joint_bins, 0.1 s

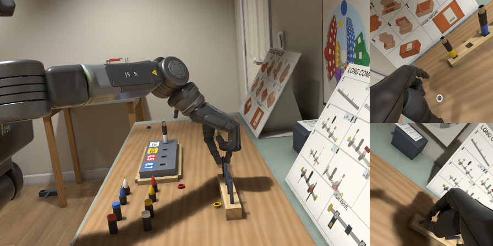R joints 108 37 -104 83 71 -60 53, 642 -196 83, 0 0 -100, 100 0 0, 0, tips 15 37 125, 16 56 127, 6 44 74, -10 41 66, -22 39 59. L joints 84 69 -76 83 76 -57 16, 576 457 44, 0 0 -100, -100 0 0, 72, tips 15 13 123, 15 -106 124, 7 -44 74, -10 -40 66, -22 -40 59. Torso joints 233. Base. Camera 581 -996 371, -2 97 -24, 100 0 -10

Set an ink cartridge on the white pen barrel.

130 128 129 127 130 126 127 0 128 128 128 128 128 128 128 128 128 128 128 128 128 128 128 128 128 128 128 128 128 128 192 128 128 128 128 128 128 128 128 128 128 128 128 128 128 128 128 128 128 128
